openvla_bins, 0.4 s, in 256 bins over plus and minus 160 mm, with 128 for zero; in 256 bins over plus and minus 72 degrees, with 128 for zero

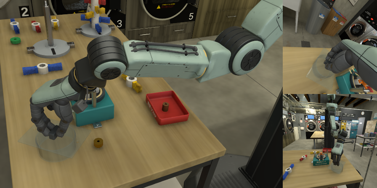R -217 88 691, -12 79 60, -95 -27 17, 11, tips 20 41 149, 31 71 150, 9 71 151, -13 49 76. Camera 567, 8 -80 -59

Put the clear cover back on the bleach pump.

136 88 114 127 134 133 0 128 128 128 128 128 128 128 127 127 128 128 126
